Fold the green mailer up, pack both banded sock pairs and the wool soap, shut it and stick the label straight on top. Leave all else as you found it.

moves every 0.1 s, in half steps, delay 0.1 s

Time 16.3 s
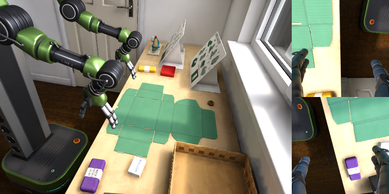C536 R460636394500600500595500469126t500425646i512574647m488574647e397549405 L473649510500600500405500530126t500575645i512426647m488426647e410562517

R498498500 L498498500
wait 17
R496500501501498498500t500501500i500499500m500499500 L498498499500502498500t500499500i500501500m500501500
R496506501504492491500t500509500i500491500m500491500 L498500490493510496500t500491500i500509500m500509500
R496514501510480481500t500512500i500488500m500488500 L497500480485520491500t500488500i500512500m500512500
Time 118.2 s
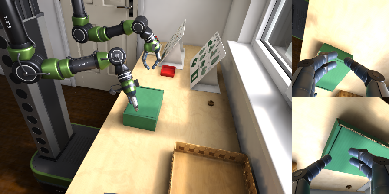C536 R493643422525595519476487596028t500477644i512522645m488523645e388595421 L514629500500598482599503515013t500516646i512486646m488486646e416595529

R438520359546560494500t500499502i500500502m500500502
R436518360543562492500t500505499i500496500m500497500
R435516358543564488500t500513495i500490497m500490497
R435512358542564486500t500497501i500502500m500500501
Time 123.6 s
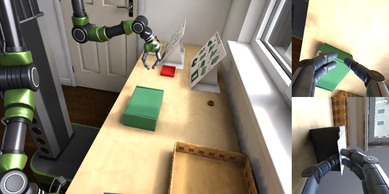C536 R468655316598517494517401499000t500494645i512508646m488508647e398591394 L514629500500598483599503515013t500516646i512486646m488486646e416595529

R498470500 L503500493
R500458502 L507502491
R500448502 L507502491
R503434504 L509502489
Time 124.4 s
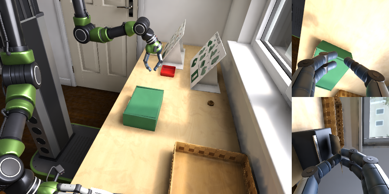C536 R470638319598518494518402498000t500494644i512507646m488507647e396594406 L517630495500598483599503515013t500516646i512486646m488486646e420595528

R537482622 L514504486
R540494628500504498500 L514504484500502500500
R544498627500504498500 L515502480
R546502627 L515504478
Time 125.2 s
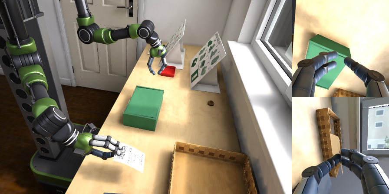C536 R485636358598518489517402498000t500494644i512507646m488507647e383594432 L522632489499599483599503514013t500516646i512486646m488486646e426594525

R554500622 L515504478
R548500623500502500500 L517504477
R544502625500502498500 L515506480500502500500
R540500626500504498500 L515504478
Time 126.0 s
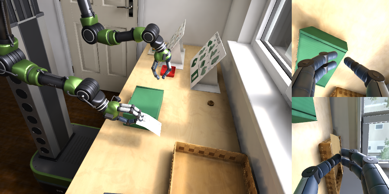C536 R502636401597517484517402498000t500494644i512507646m488507647e368592426 L528634481499599483599503513013t500516646i512486646m488486646e433593521

R499500633 L512502482
R485500635502504500500 L512502484
R475502637t500509496m500489495 L510502484
R475502635500504500500 L510502486
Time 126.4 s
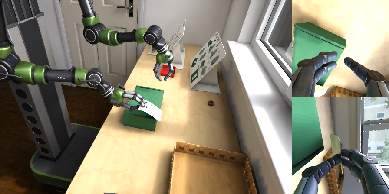C536 R503637424597518481517402497000t500494644i512507646m488507647e369592417 L531635478499598483599503513013t500516646i512486646m488486646e436592520

R480500628 L508502487
R489500609500502500500 L509502489
R494500586500502500500 L507502491500502500500
R497500553 L503500493
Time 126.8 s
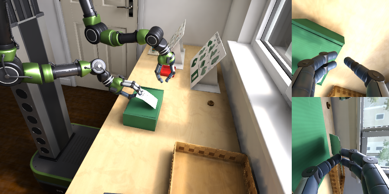C536 R499637446596517479517402496000t500494644i512507646m488507647e377594412 L533635476499598483599503513013t500516646i512486646m488486646e438591518

hold
hold
L498498500
hold
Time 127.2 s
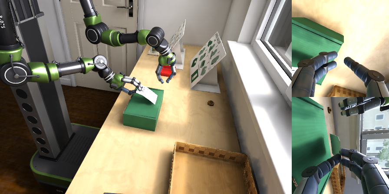C536 R499637453596517478517402496000t500494644i512507646m488507647e381594413 L533635475499599483599503512013t500516646i512486646m488486646e439591518

hold
hold
R500500500
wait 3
R498508500 L492500471484512502500
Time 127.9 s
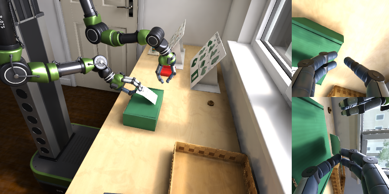C536 R499637453596518479517402496000t500494644i512507646m488507647e381594413 L533635475499598483599503512013t500516646i512486646m488486646e439591518

R498516502500502500500 L486502441472522504500
R498522502 L475508421474528502500
R496520503503502504500 L464516414484528498500
R494520501504502514500 L453526412493528495500
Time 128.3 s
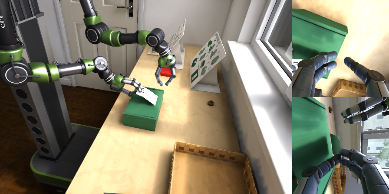C536 R499640453596518478517402496000t500494644i512507646m488507647e381594414 L531636465495596471600505500013t500516646i512486646m488486646e438591517

R492518501506502525500 L449534410497526492500
R492516501507500533500 L454542420497522492500
R490514503509500537500 L461548437497518494500
R492510501509500533500 L472548460497512496500
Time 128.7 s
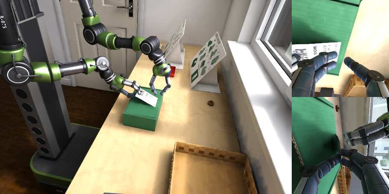C536 R498644453592532478531405493000t500494644i512507646m488507647e383595416 L523643450494595470599501485013t500516646i512486646m488486646e435592515

R494506503508500527500 L481546476
R498502502505500520500 L489536491500504498500
R498498502t500507497i500494497m500491496 L493526497
R498496500501500506500t500503499i500498499m500497499
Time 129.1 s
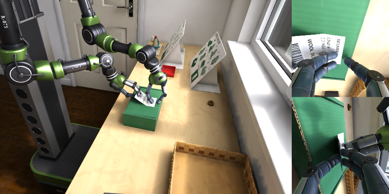C536 R497645453586547480546412489000t500494644i512507646m488507647e385595417 L520649446494595470598500480013t500516646i512487645m488486646e435592515

Rt500499500i500501500m500501500 Li500498503
Rt500498500i500503500m500502500
Rt500497499i500504500m500503499
Rt500496499i500505500m500505500 Lt500499500i500497504
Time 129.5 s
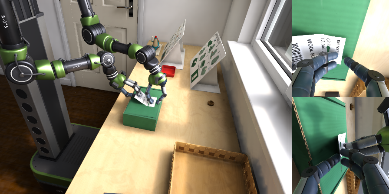C536 R497645453585549480547413489000t500492645i512508646m488508647e385595418 L520649446494595470598500480013t500516646i512487644m488486646e435591515

Rt500492500i500506500m500508500
Rt500492500
Rt500493500 Li500496505
Rt500495500i500502501 Li500495505
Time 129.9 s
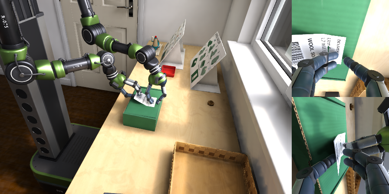C536 R497645453585548480547413489016t500482645i512515646m488515646e385595418 L520649446494595471598500480011t500515646i512487645m488486646e435591515

Lt500501500
Rt500499500 Li500494505
R500500500t500501500 Li500493505
Rt500502500
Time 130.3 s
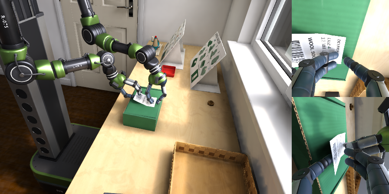C536 R497645453585548480547412489021t500479645i512516647m488516647e385595418 L520649446494595471598500480012t500516646i512488646m488486646e435591515

Rt500503500 Li500492505
hold
Rt500502500 Li500491505
Rt500502500
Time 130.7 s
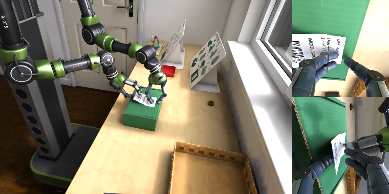C536 R497645453585548480547412489018t500481645i512516647m488516647e385595418 L520649446494595471598500480012t500516646i512487646m488486646e435591514

R502500500
Li500490505
hold
Li500489505
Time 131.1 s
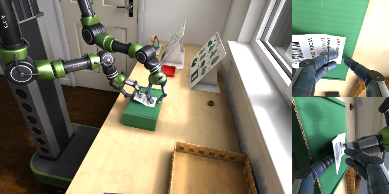C536 R497645453585548480547413489016t500483645i512516647m488516647e385595418 L520649446494595471598500480012t500516646i512487646m488486646e435591514

hold
hold
Li500488505
R500500500
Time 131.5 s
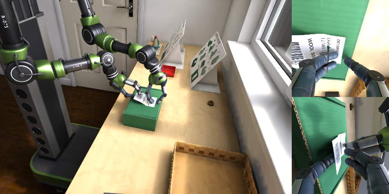C536 R497645453585548480547413489016t500483645i512516647m488516647e385595418 L520649446494595471598500480013t500516646i512487646m488486646e435591514

R496500501500500502500
R492500501501500504500 Li500488505
R488500502 Li500487505
R484500502
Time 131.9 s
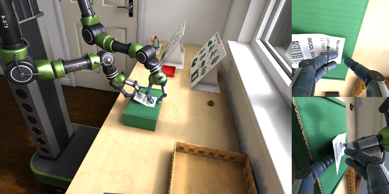C536 R497645454585549480548413489017t500482646i512516647m488516647e385595418 L520649446494595471598500480013t500516646i512486646m488486646e435591514

R478500505t500501500 Li500488504
R473500506
R465500507
R459502508t500503498
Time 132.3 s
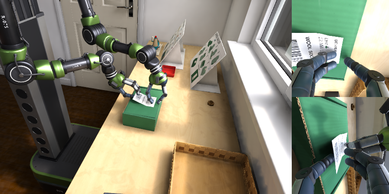C536 R494645454584550480548413488018t500481647i512516647m488516647e383595416 L520649445494595471598500480015t500516646i512482647m488486646e436591514

R451502511 Li500494504
R453502511 Li500498504
R463502509 Li500504503
Rt500504497 Li500511501
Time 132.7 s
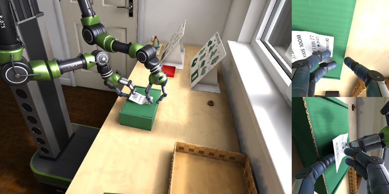C536 R489646456585549480548413489018t500481647i512516647m488516647e381594414 L520648445493595471598501480022t500516646i512468650m488486646e436591514

Li500517499
R486498502 Li500520498
R488498502 Li500522497
Li500525496
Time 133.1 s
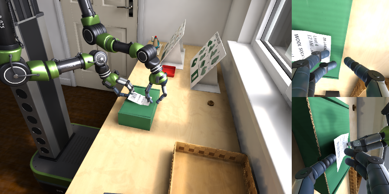C536 R487646456585549480548413488016t500483645i512516647m488516647e380594413 L520648445492595471598502480021t500516646i512470650m488486646e436591514

R492498501t500499500 Li500525495
R492502501t500498501 Li500526494
R488502504 Li500526494
R482502505t500499501 Li500523494
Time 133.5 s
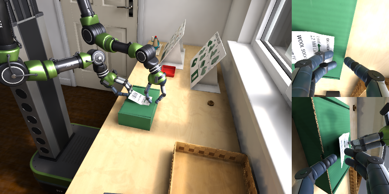C536 R485645456584550480548413488015t500484644i512516647m488516647e379594412 L519648446492595471598502480016t500516646i512480648m488486646e436591514

R477502507 Li500511497
R471500508 Li500502501
R473500508 Li500494504
Li500490505
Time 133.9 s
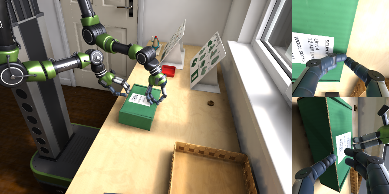C536 R481646457584550480549413488017t500483645i512516647m488516647e378594409 L520650445494595470598500480004t500516646i512504640m488486646e435592515

Li500486506m500500501
R500500500 Li500484507
L498512502i500483507
Li500482507
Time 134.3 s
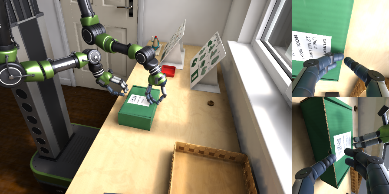C536 R479646458584550480549413488017t500483645i512516647m488516647e378593409 L520650446495595470598499480007t500516646i512498642m488485647e435592515

R491502493t500502499i500498499m500498499 L494508503i500480508
R475506479t500506498i500495498m500496499 L488502502500498502500i500478508
R456522462t500502500i500498500m500499500 L484494500506498499500i500476508
R446542447t500504499i500496499m500497499 L478490499515498492500i500476508
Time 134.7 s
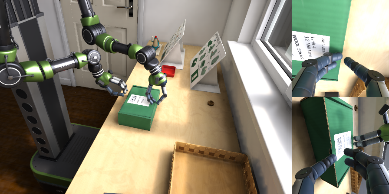C536 R478646457584550480549413488013t500485645i512514646m488515646e376593408 L520649446495595470598499480009t500516646i512495643m488485647e435592515

R454560444t500498501i500501501m500501501 L478492503524498484500i500479506
R474570445 L479500509531498479500
R498566456i500502501m500501501 L486508514533496477500
R518552467 L492518515531496477500i500495501
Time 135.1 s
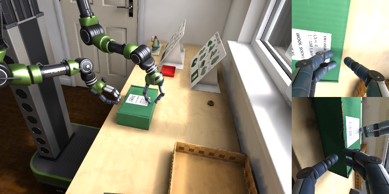C536 R471657446584550480549413488012t500485645i512514646m488515647e368590403 L517648446504599484598493481018t500516646i512476650m488485647e431592514

R524532482 L498522514524496482500i500498500
R521514493 L498524512i500499500
L493522511i500498501
R508502501i500503501m500501500 L484518512i500497502
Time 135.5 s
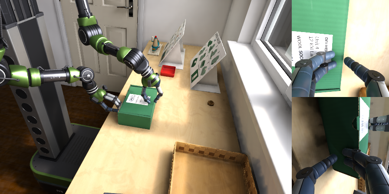C536 R473662443584550480548413488011t500485645i512512646m488514646e368591406 L517649447514599497597486481015t500516646i512482647m488486647e431592513

Ri500504501 L470518514
L458516518i500494503m500497501
Ri500505502 L448514519i500490504m500494502
Ri500506502m500502501 L442514518i500487505m500492503
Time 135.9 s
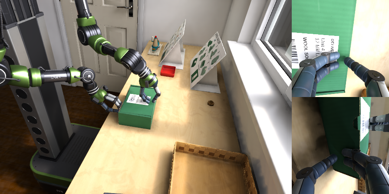C536 R474662443584550480548413488011t500485645i512512645m488513646e368591406 L513650448514599497597486481008t500516646i512490645m488491645e428593515

L444514518i500486505m500491503
Ri500507503m500502501 L444514518i500485505m500490503
Rm500502501 L444514518i500484506m500489504
Ri500507503 L444514518i500483506m500489504
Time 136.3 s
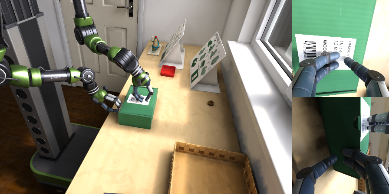C536 R474662443584550480548413488011t500485645i512512645m488514646e368591406 L504650451514599497597485481009t500516646i512490645m488490645e422594520

Ri500508503m500502501 L446514518i500482506m500488504
L446516518i500482505
Ri500509503m500503501 L456516514i500482505m500488503
L469516510i500482505m500489503
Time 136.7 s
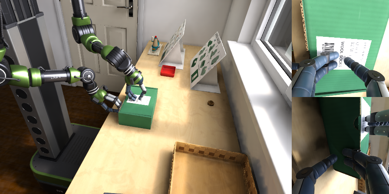C536 R474662443584550480549413489012t500485645i512513646m488514647e368591406 L495650453515599497597485481011t500516646i512488646m488487646e416595526

Ri500509503 Li500481505
Ri500510503 L491516507m500489504
Li500481505
Li500481505
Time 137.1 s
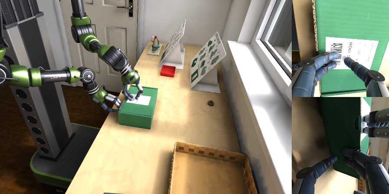C536 R474663443584550480549413489012t500485645i512513646m488515647e368591406 L492650453514599497597485481013t500516646i512486646m488485646e415595527

Li500481505
Ri500511504 Li500481505
R496492499500500498500t500491500i500520502m500512500 L499500506t500508500i500471503m500480503
R477484493499500496500t500483500i500531501m500522500 L505474509t500516500i500461500m500470501
R459470482499500494500i500533500m500523499 L514448526499494504500i500461499m500469500
R449456465i500527499m500511499 L527428551495490505500i500477497m500485498
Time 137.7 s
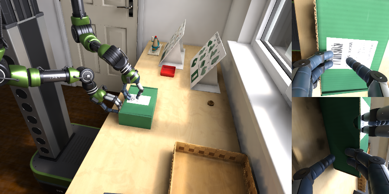C536 R471661442585549480547413489039t500473645i512531648m488529647e365590403 L493648454513599497597487481047t500527646i512460649m488465648e415595527

R446444449499500496500i500506499m500500499 L534428580493484507500i500509499m500505499
R451434438i500490500m500495500 L537444604491482509500i500519500m500512499
R458432433i500485500 L539460618490478512500i500519500m500511500
R462430431 L540468624488478514500
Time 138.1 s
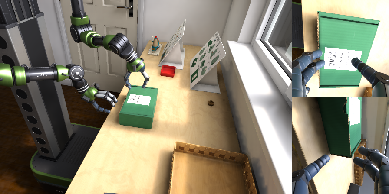C536 R464653434586547480546412489053t500468645i512543647m488533646e356585397 L498638465510599494599490489054t500532646i512458647m488463647e413595530

R466432430 L542470623488478514500m500503500
R466434432i500497500 L539472622488478512500
R469440438 L536474612490480512500
R472448445 L532478598491482509500
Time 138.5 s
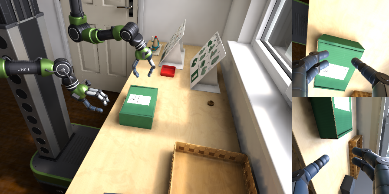C536 R457640421586547480546412489047t500468645i512532647m488531646e336576405 L506632489502599486600499504046t500532646i512468647m488469647e411595531

R480462460 L522484572495488507500
R491478477 L514490540
L504496516
hold
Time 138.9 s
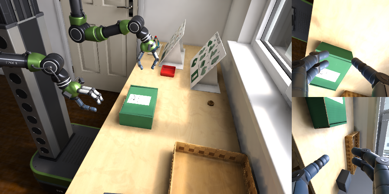C536 R454634415586547480546412489046t500468645i512531647m488531646e330573415 L509629500499598482599503511046t500532646i512468647m488469647e412595530

hold
R498500500
hold
hold
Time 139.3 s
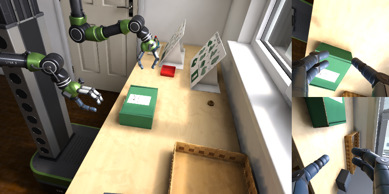C536 R454634414586547480546412489046t500468645i512531647m488531646e330573415 L510629500499598483599503511046t500532646i512468647m488469647e412595530

hold
hold
hold
hold
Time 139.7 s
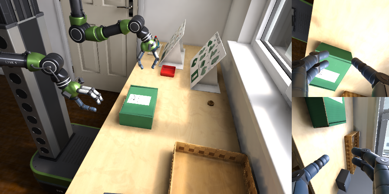C536 R454634414586547480546412489046t500468645i512531647m488531646e330573415 L510629500499598483599503511046t500532646i512468647m488469647e412595530

hold
hold
hold
hold
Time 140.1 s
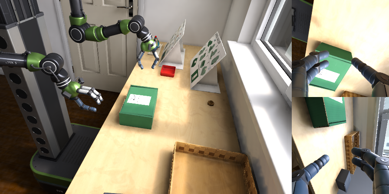C536 R454634414586547480546412489046t500468645i512531647m488531646e330573415 L510629500499598483599503511046t500532646i512468647m488469647e412595530

done
